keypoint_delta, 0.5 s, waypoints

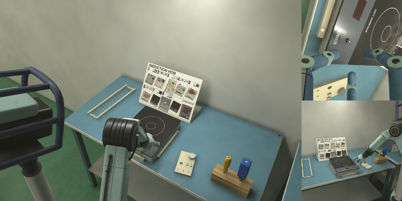R -60 1077 908, 12 83 55, 57 -51 64, 52, tips 0 -34 147, 29 17 147, -29 17 146. Base. Camera 1201, -3 64 77, 100 4 0

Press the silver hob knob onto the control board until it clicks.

R718517536451507389456566422t500500500i500500500m500500500 B500500500
